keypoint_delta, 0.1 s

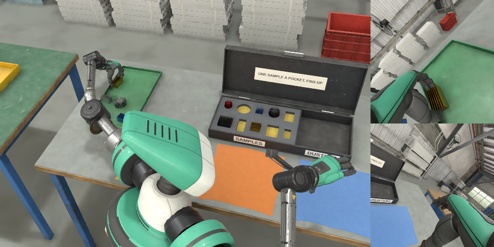R 355 938 678, 37 90 22, 78 -43 45, 96, tips 15 -12 123, 21 106 124, 4 106 125, -13 107 122, -28 104 102. L -414 1219 1513, -1 100 -1, -48 -1 -88, 53, tips 15 -12 125, 23 -80 125, 6 -80 125, -9 -40 59, -21 -40 54. Base. Camera 1253, -4 71 70, 100 6 0

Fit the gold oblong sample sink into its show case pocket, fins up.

R500500500 L502476499507501513492501487t501480498i499510499m500510498r500499498l500499499 B500500500
